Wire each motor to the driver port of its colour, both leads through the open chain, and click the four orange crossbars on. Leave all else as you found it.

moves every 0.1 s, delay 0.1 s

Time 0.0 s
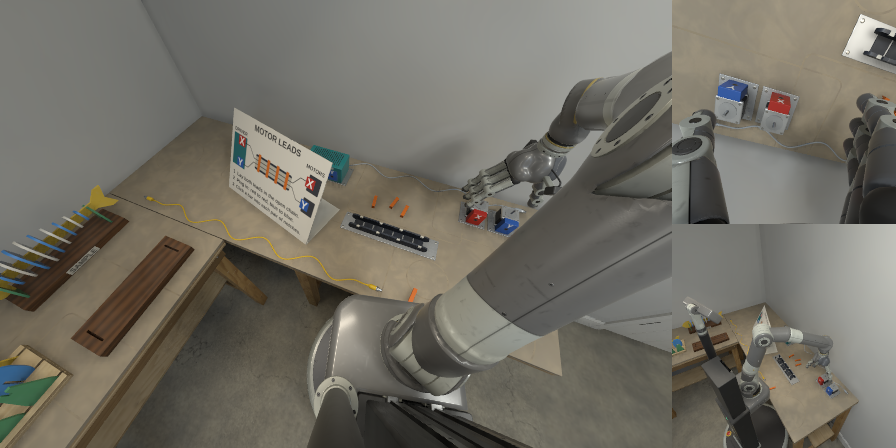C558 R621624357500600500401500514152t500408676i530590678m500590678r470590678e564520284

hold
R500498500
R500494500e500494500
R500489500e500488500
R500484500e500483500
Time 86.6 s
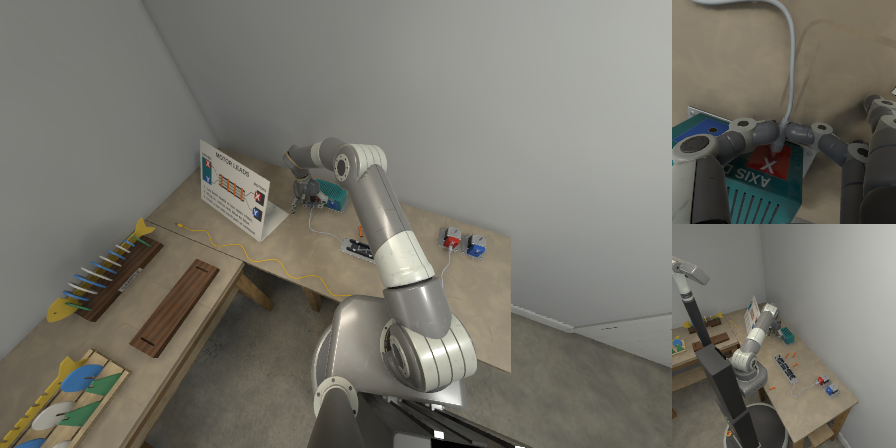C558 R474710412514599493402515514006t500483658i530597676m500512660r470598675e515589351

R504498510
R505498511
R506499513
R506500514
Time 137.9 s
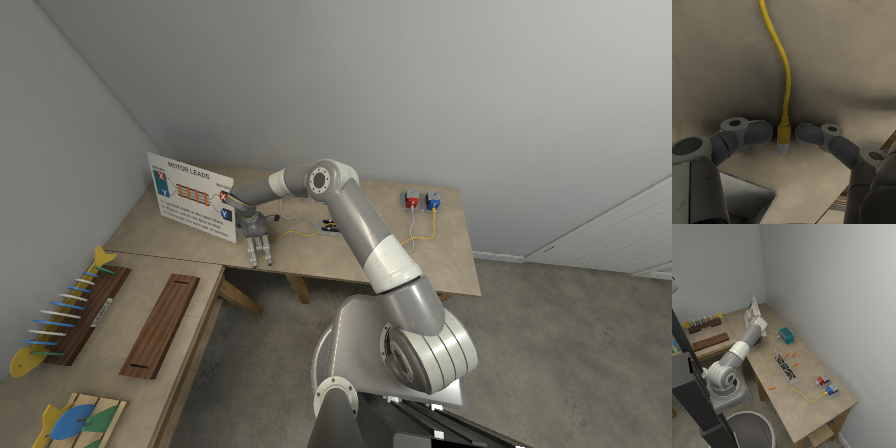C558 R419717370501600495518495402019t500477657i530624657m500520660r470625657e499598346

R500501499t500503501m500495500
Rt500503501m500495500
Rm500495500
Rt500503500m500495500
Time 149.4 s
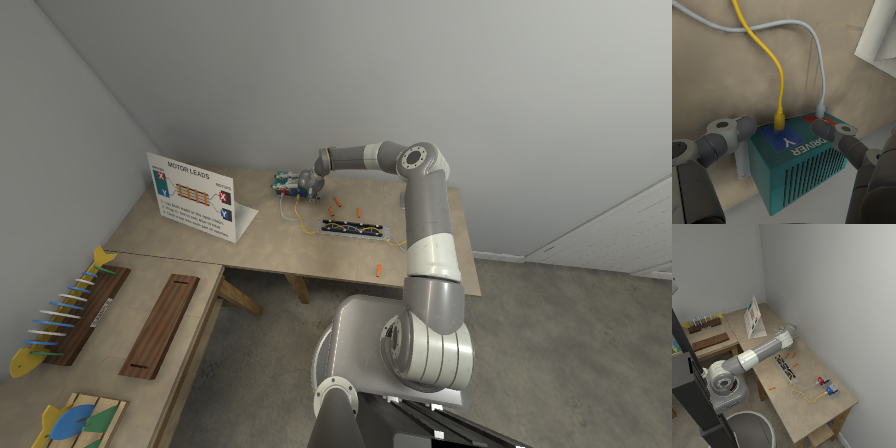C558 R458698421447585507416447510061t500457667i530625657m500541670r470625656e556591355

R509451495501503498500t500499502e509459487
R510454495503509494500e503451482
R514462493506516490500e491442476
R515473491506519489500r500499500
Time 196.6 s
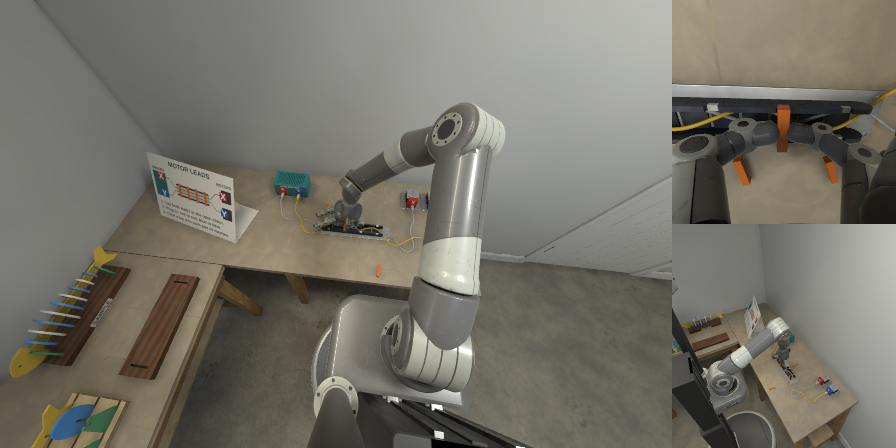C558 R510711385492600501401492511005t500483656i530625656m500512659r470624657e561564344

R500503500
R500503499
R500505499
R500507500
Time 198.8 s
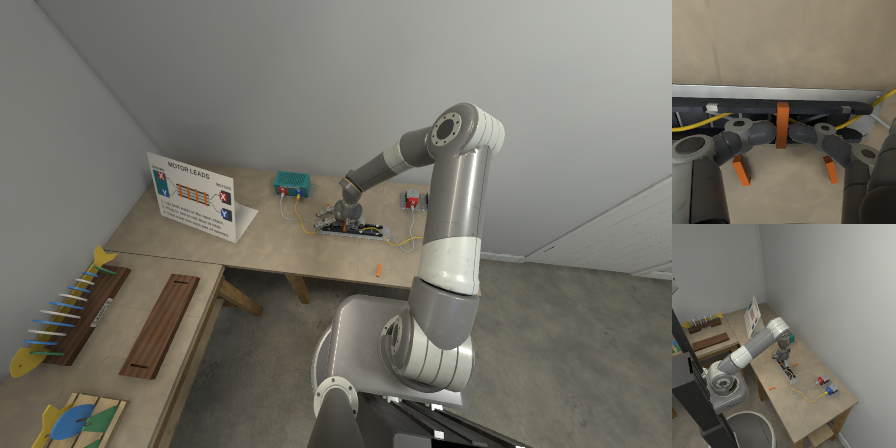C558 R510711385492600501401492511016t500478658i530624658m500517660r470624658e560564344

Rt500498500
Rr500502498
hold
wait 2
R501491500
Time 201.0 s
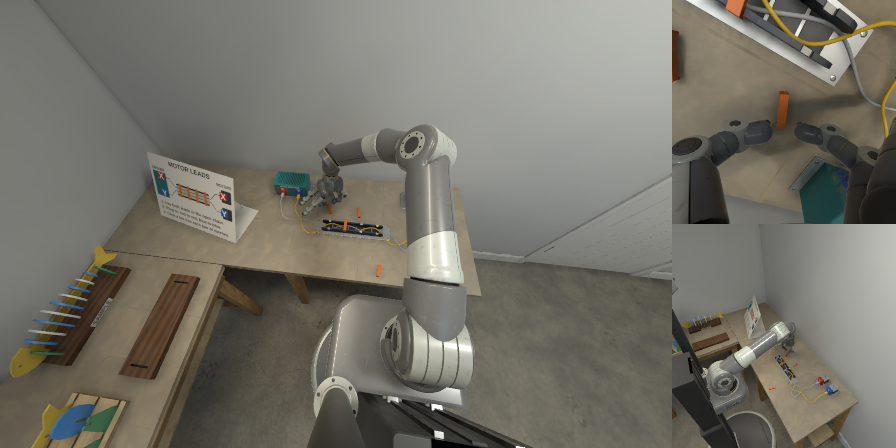C558 R492709412494600498405493470022t500476658i530624658m500521660r470623659e550582353

R501522500500504501500
R500517499e501513504
R499512499
R500506500
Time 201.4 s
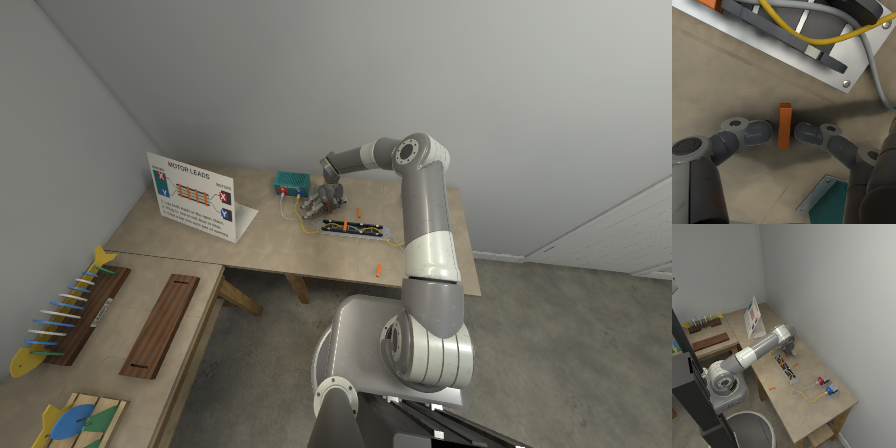C558 R492717412493600498404493473022t500476657i530624658m500521660r470623659e550588355

hold
Rt500500501
hold
Rt500504501i500501499m500495500r500502498
Rt500504501
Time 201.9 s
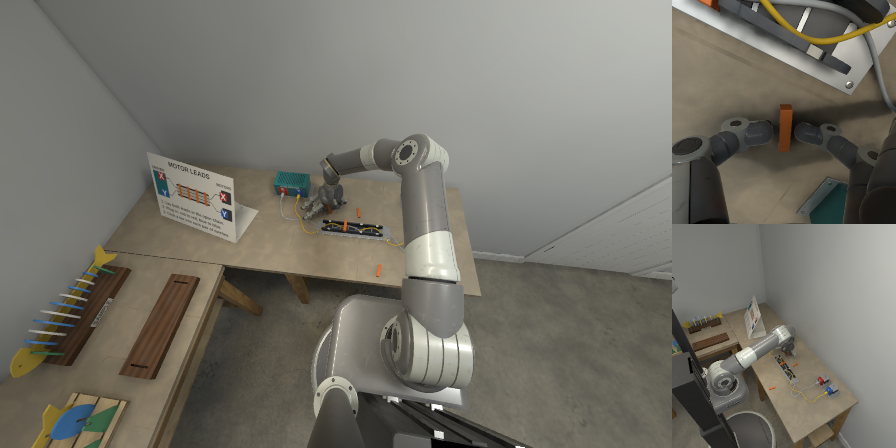C558 R492717412493600499404493473021t500477657i530624658m500521660r470623659e550588355

Rt500504501m500495500
Rt500503501m500495500
Rt500503501m500495500
Rt500503501m500495500
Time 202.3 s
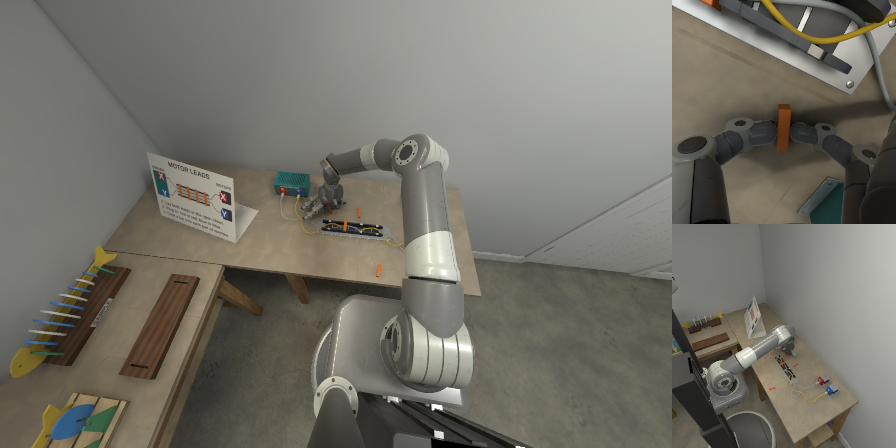C558 R492717412493600499404493473010t500481658i530623658m500515661r470622660e550588355

Rt500499500m500499499
Rt500503498i500499500m500492495r500501499
Rt500508494i500496503m500484489r500498502
Rt500512492i500493506m500479486r500494505
Rt500512493i500493505m500481488r500492506
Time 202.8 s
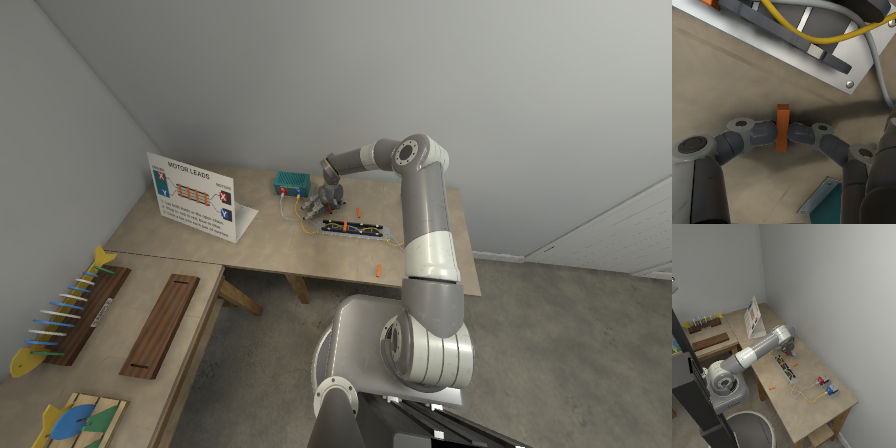C558 R492718412493600499404493473006t500482656i530617663m500512659r470620661e550588355

R500497500t500512494i500494504m500480488r500491507
R501494500i500493505r500493505
R501490500i500492505r500493505
R501486500t500512494i500492505r500496502
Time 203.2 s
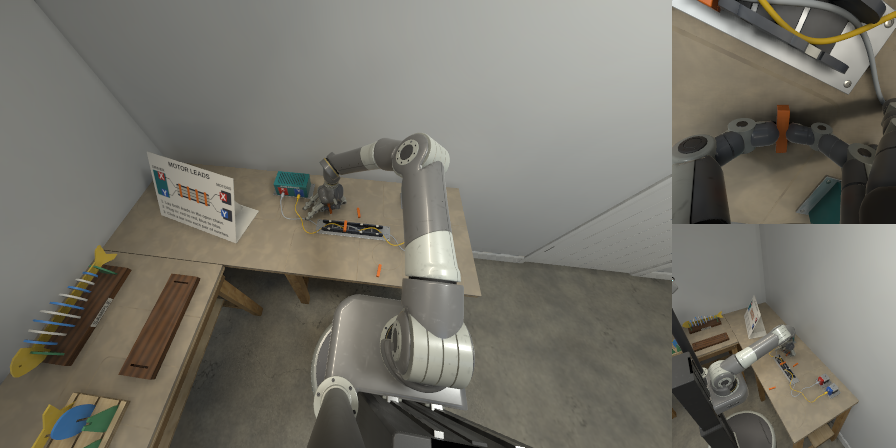C558 R492716412493600499404492473006t500483656i530611668m500511659r470611668e550587355

R501483500r500497502
R501483500i500493504
R501489500m500479488r500496502
Ri500495502r500497502
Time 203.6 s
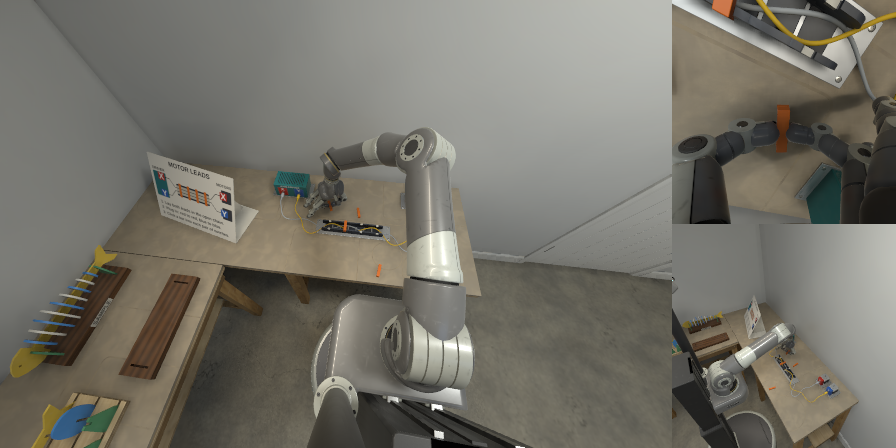C558 R493709412493600499404493473006t500483656i530603673m500512659r470607671e551582353

hold
Ri500497501r500497501
Ri500508495r500505496
Ri500513492r500510493
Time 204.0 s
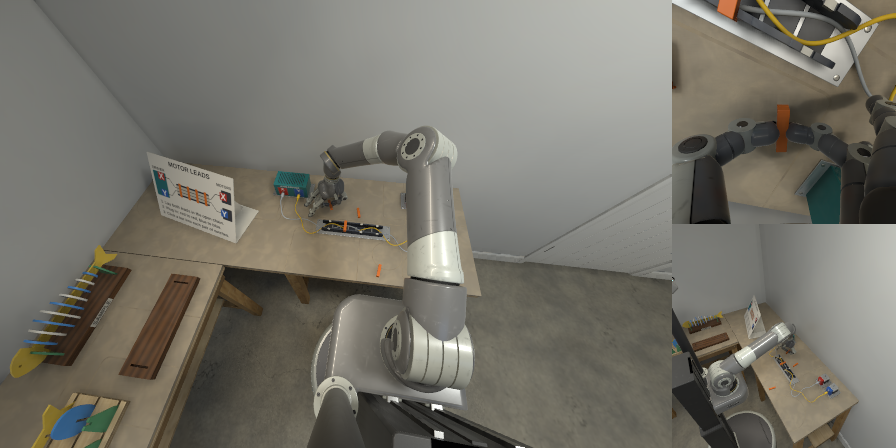C558 R493709412493600499404493473005t500483656i530598675m500511659r470603673e551582353

Ri500513492r500513492
Ri500513492r500512491
Ri500512491r500511491
Ri500511492r500505496
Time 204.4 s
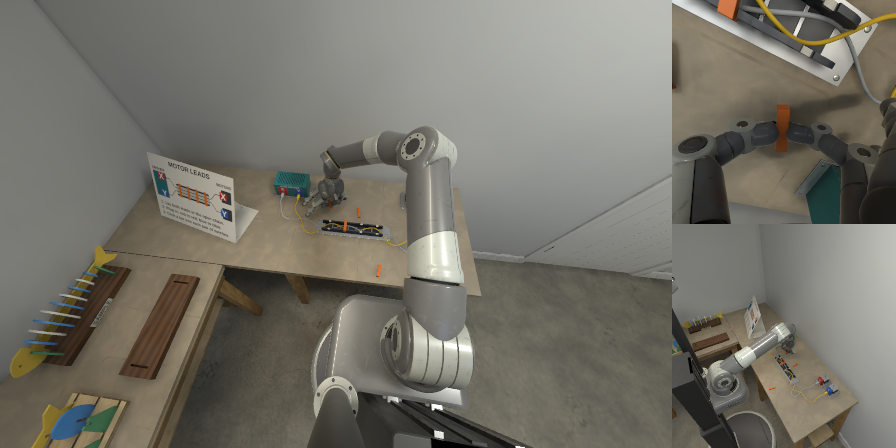C558 R493709412493600499404493473005t500483656i530614665m500511659r470617664e551582353

Ri500509492
Ri500506495r500505496
hold
hold
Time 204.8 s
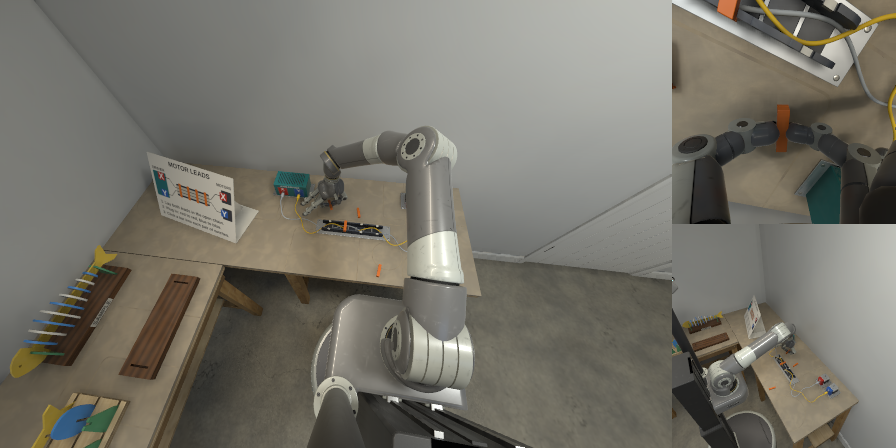C558 R493709412493600499404493473005t500483656i530624657m500511659r470621660e551582353

R500488494500504500500
R500476486500508500500
R500469476500512500500
R500471467500515500500
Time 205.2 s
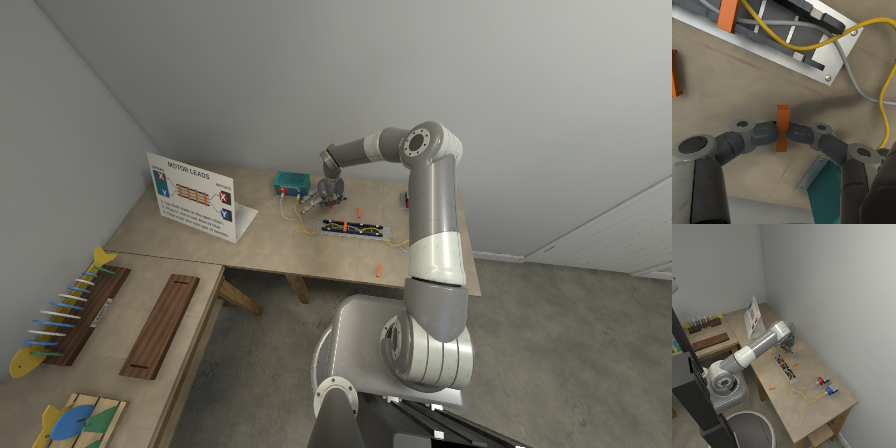C558 R493702408493600500402493481005t500483656i530625656m500511659r470622660e553572349

R499488461499516500500
R499509458499515500500e499483491
R499520466499512500500
R500520478499509500500
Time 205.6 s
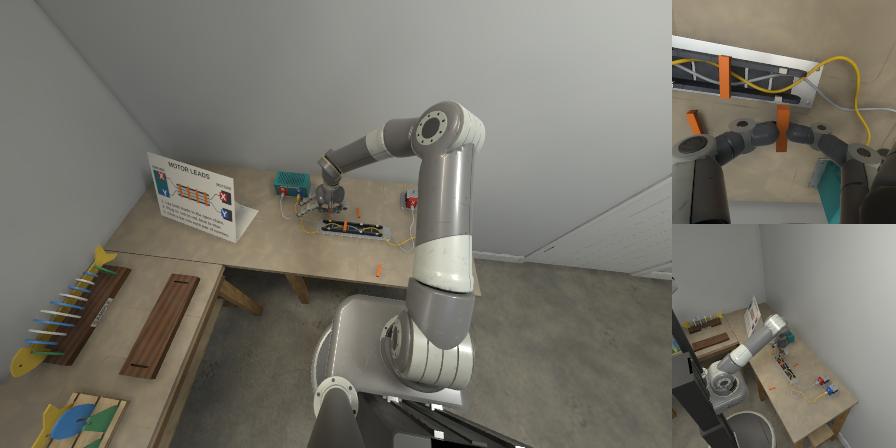C558 R492700391492600501400492505005t500483656i530625656m500511659r470622660e552563344

R500512490
R500504497
hold
hold
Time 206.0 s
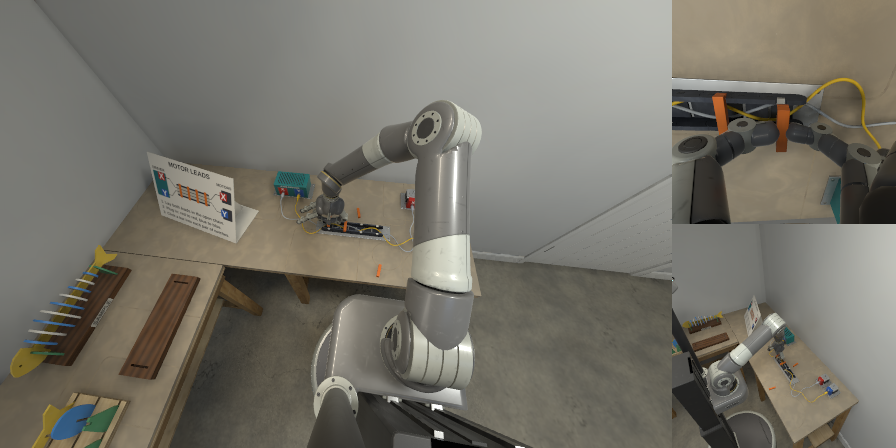C558 R492705387493600501401492510005t500483656i530625656m500511659r470622660e551563345

R501509501500501501500
R501518501
R500517501
R500510501
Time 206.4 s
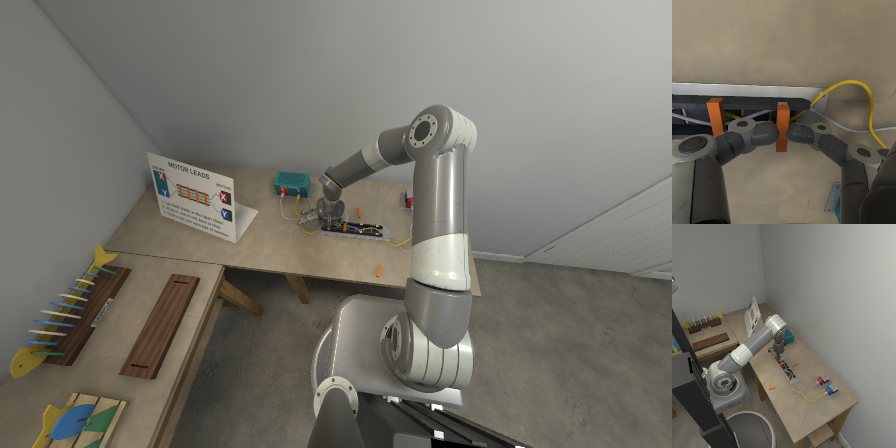C558 R492710387492600501401492511005t500483656i530625656m500511659r470622660e550567347

R501505500
R501504500
R500504500
R499504499
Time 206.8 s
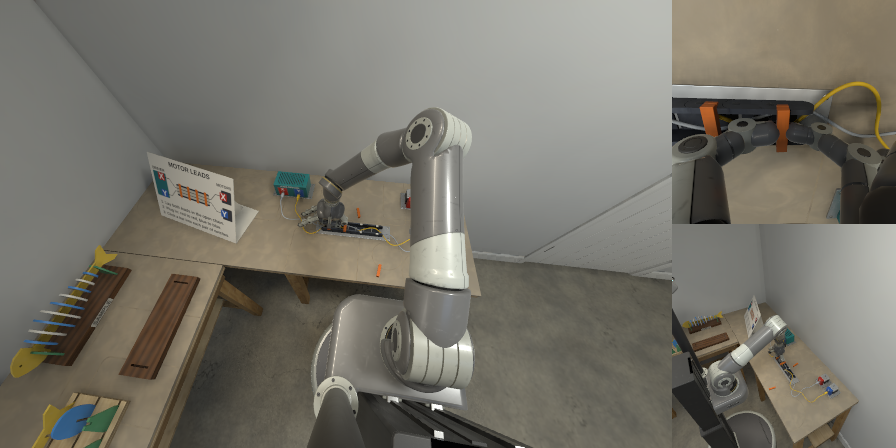C558 R492712387492600501401492511005t500483656i530625656m500511659r470622660e550569348

R500505499
R500507500
R500508500
R500508499
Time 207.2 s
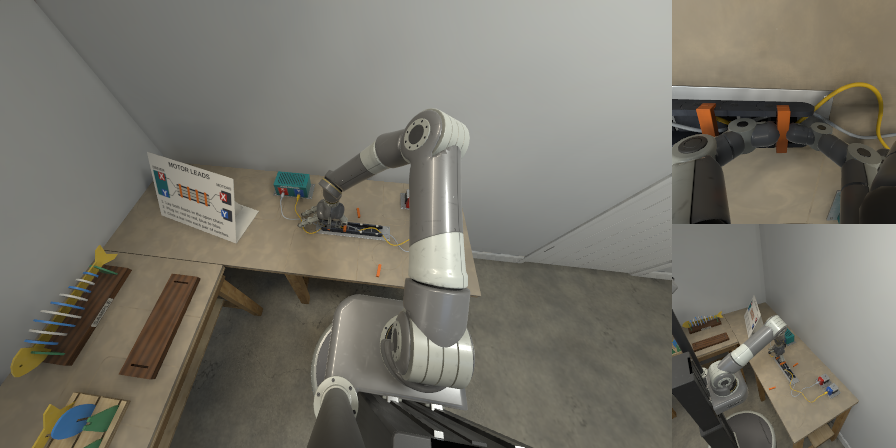C558 R492713388492600501401492511005t500483655i530625656m500511658r470622660e549569348

R500504499
R500501500
R500498500
R500495499
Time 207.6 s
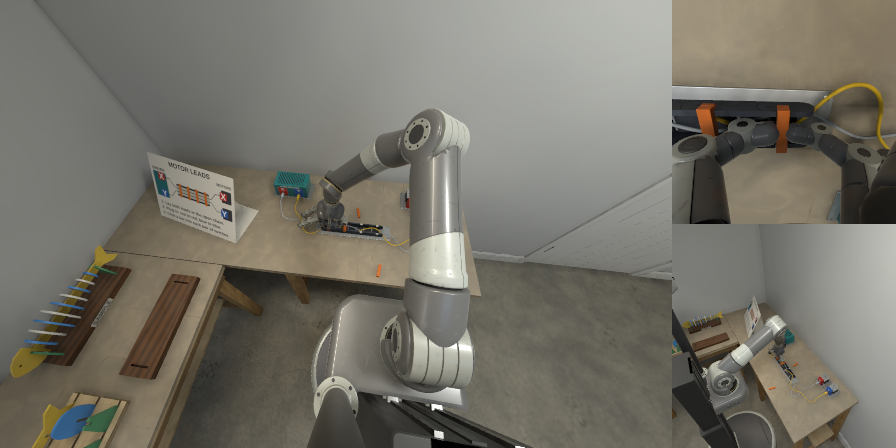C558 R492713387492600501401492511005t500483656i530625656m500511659r470622660e549569348

R500495499
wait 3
Rt500506497i500501500m500489494r500502498
Rt500500499m500499500r500501500
Rt500499500m500501500
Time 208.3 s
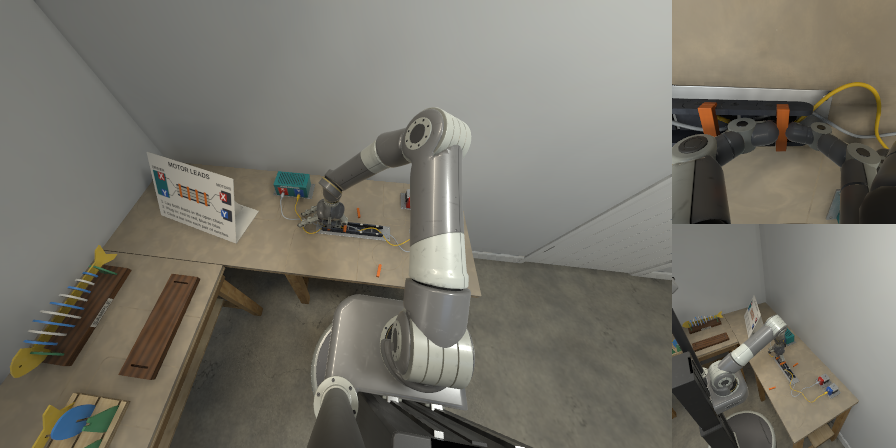C558 R492712387492600501401492511006t500482657i530626656m500512661r470622660e550568347

Rt500497499i500499501m500502499
Rt500497499m500503499
Rt500493500m500509499
Rr500502498
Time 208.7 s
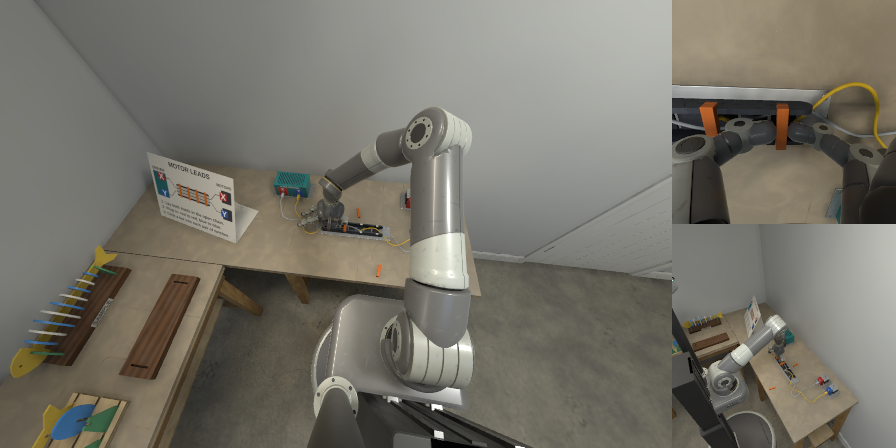C558 R492712387492600501401492511012t500479657i530625656m500515660r470621660e549568347

Rt500498501m500506500r500503497
hold
Rr500505496
hold
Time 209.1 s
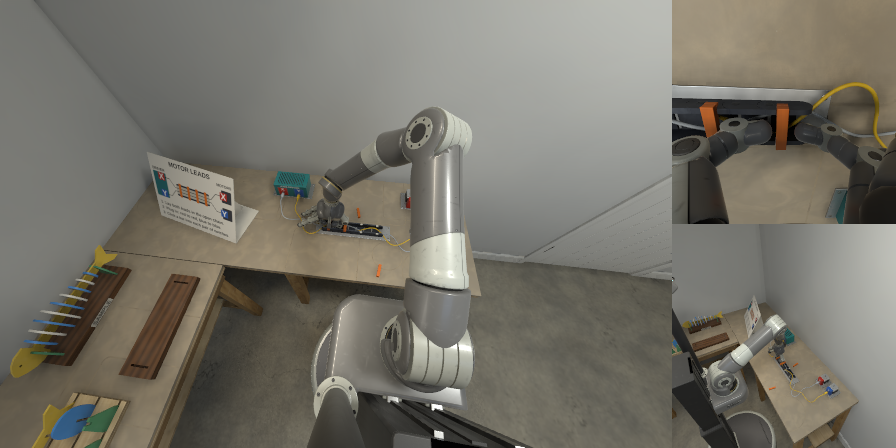C558 R492712387492600501401492511023t500476658i530625656m500522660r470621661e549568347

hold
Rr500501499
hold
hold
R501492500
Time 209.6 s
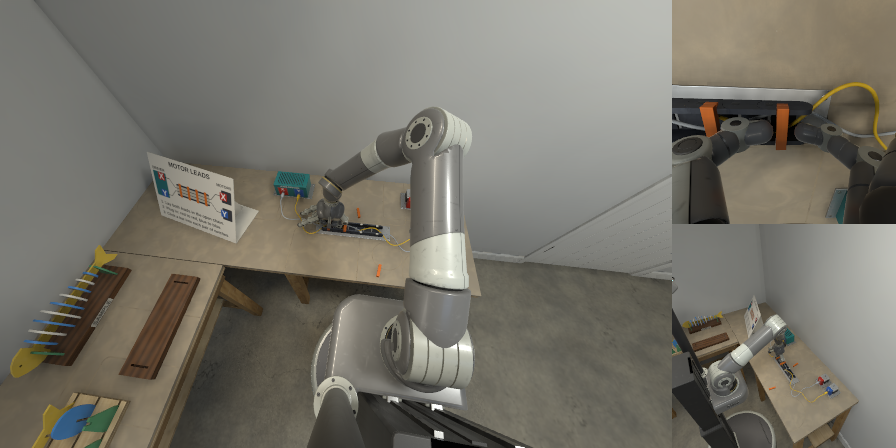C558 R492712387492600501401492511022t500476658i530625656m500522660r470625657e549568347

R503483501
R511477506498499500500
R520478512495498500500
R529486520491496501500
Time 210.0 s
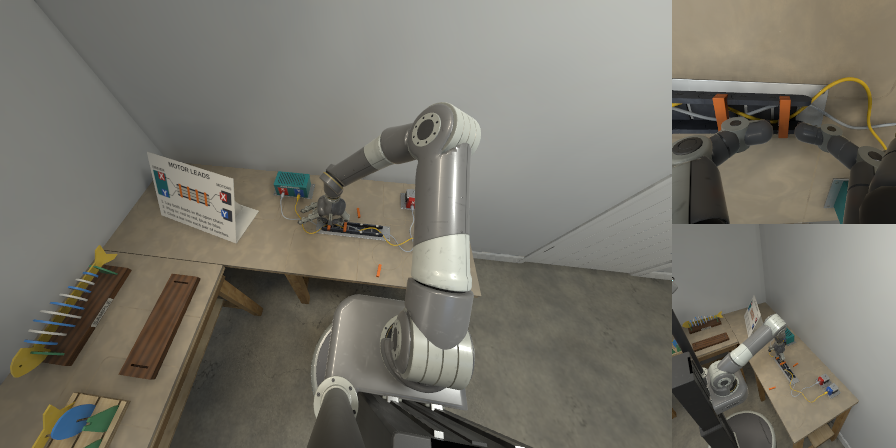C558 R496704389492600499401492510022t500476658i530625656m500522660r470625657e555564345

R536496526489495501500
R540501528488495500500
R540502528488495500500
R538505527488495500500
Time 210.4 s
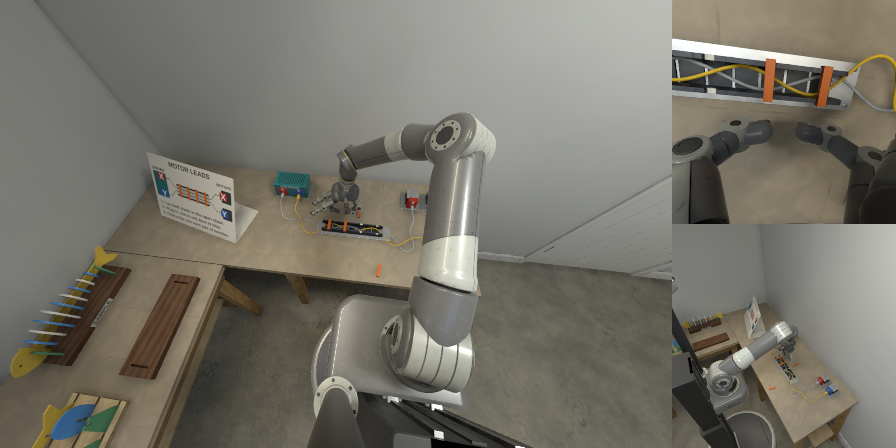C558 R511702400492598483400492504022t500476658i530625656m500522660r470625657e564576349

R536509526489495499500
R529510521491495499500
R521508515494497499500
R511505508497498498500
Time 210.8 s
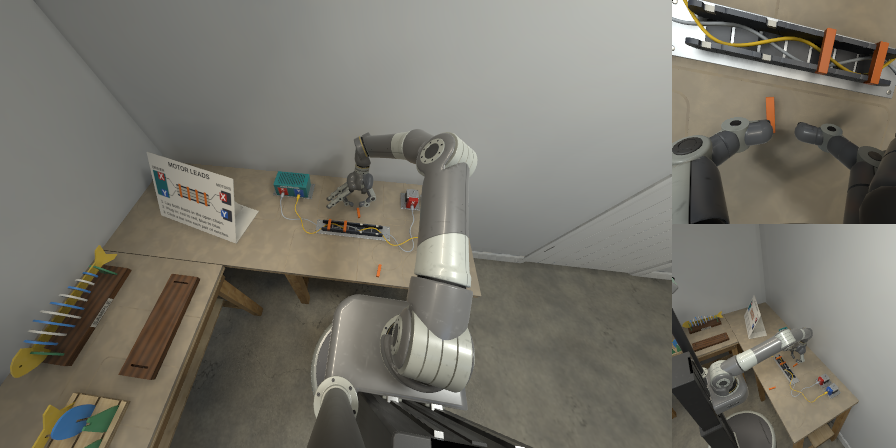C558 R526705409493594467400492498022t500476658i530625656m500522660r470625657e562590354

hold
hold
R500500499
R501502499500500500500
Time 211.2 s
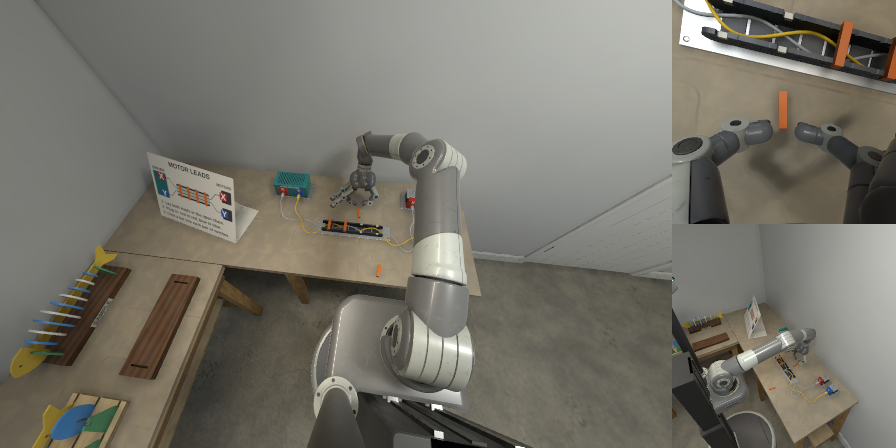C558 R527706411495594466400493497022t500476658i530625656m500522660r470625657e561591354

R500510497496500500500
R499519494492499500500
R499523494491499499500
R500521493492499499500
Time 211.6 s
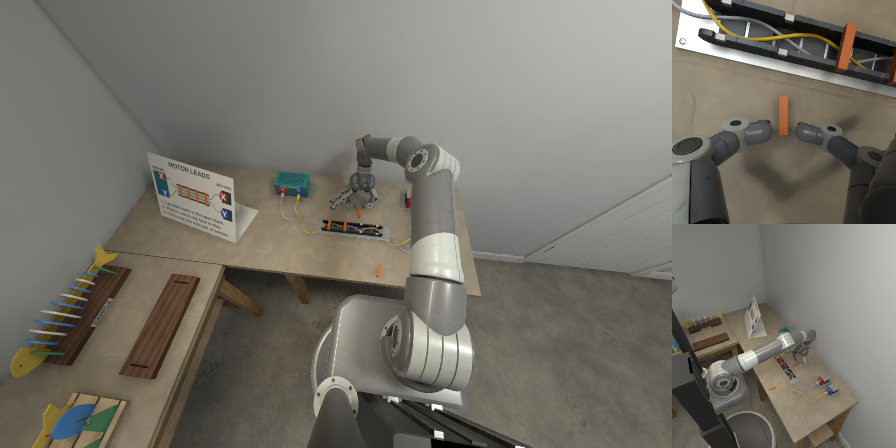C558 R527711409495591458400493496022t500476658i530625656m500522660r470625657e557601357

R500517493
R500512494
R500506497
hold
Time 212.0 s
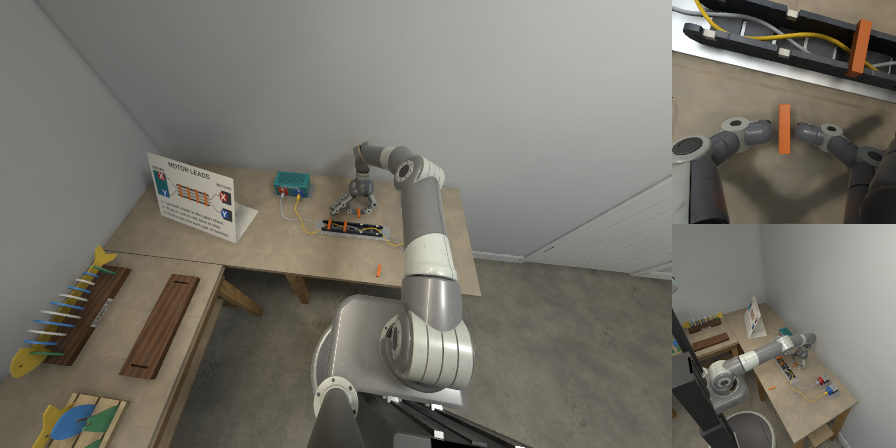C558 R527717407496589454400494496022t500477657i530625656m500522660r470625657e555606358

R500503499499500500500
hold
Rt500499502
Rt500502502m500496500
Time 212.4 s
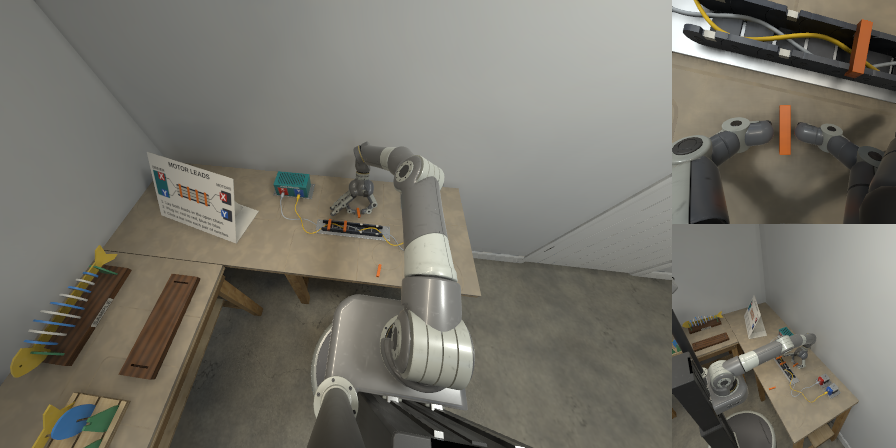C558 R527717407496588453400494496022t500477657i530625656m500522660r470625656e555606358

Rt500503501m500495500
Rt500504501m500495500
Rm500495500
Rt500503501m500495500
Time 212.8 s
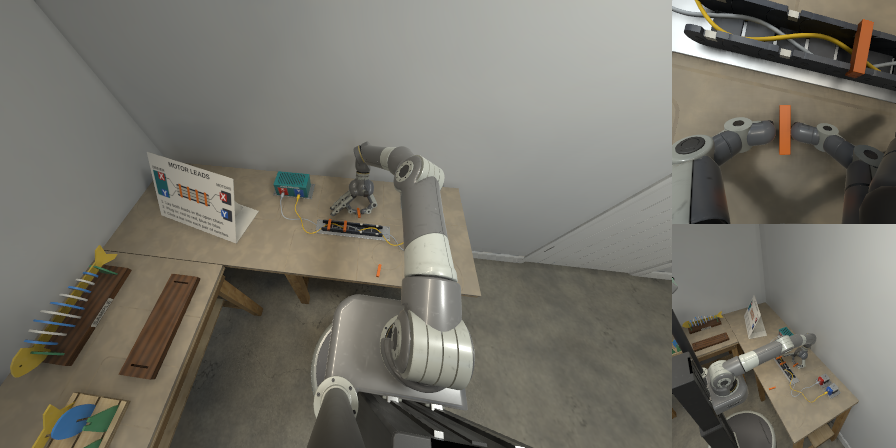C558 R528717407496588453400494496013t500480657i530625656m500517660r470625656e555606358

Rt500503501m500495500
Rt500503501m500495500
Rt500501500i500499501m500496498
Rt500505497i500494505m500488493r500495504
Rt500510494i500493506m500481487r500493506
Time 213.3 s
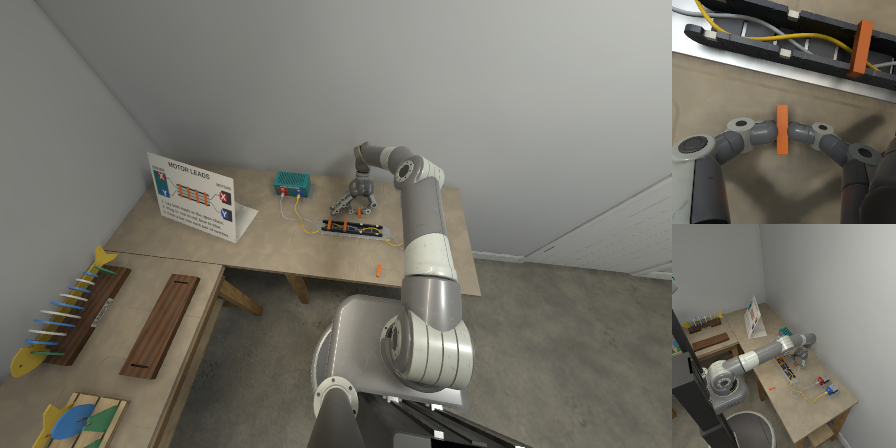C558 R528717407496588453400494496008t500481657i530624657m500512660r470625656e555606358

R499502499t500512493i500493506m500480486r500493506
R500499499t500513494i500492506m500479487r500493506
R500496499i500492506r500493506
R501491502i500492506r500492506
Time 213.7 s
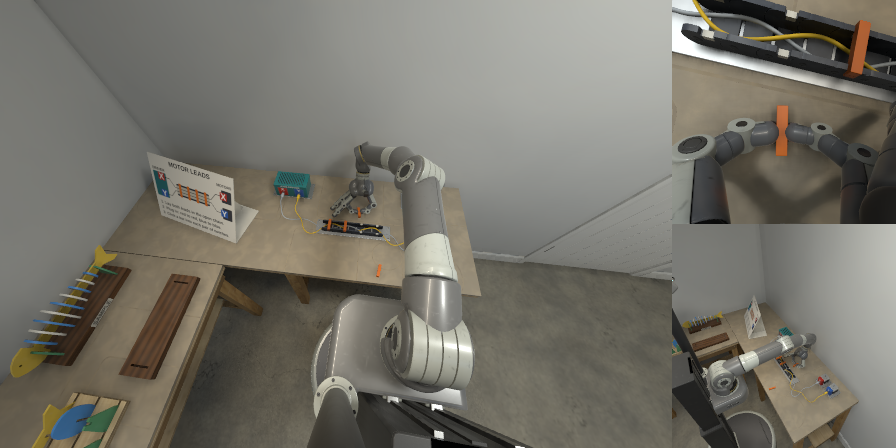C558 R527716406495588453400493496006t500483656i530614665m500511659r470621660e555605357

R501488506i500492505r500492506e498499500
R500486509t500509496i500492505m500483491r500492506e497499499
R501486510t500506497i500492505m500489494r500492505e493501501
R501490507t500505498i500492505m500490495r500492505e495500500
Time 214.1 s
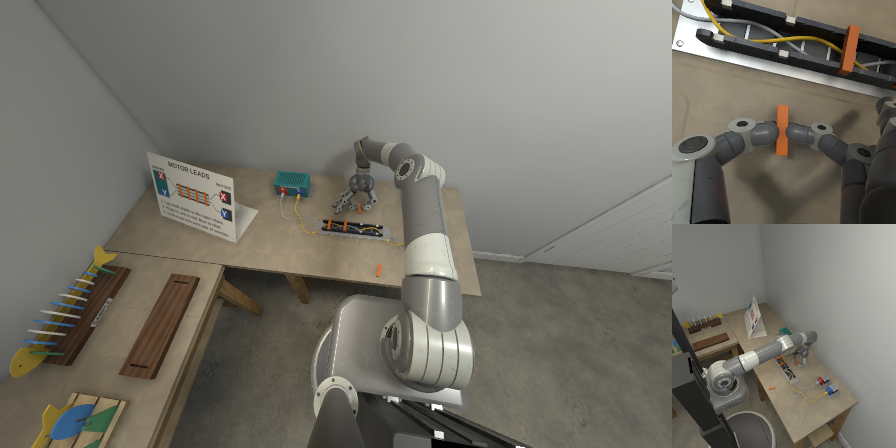C558 R528710410496588453400493496006t500483657i530605671m500512660r470611667e554605357

Ri500492504r500492505e499501500
Ri500496502r500492505
Ri500498501r500492505
Ri500509495r500509494
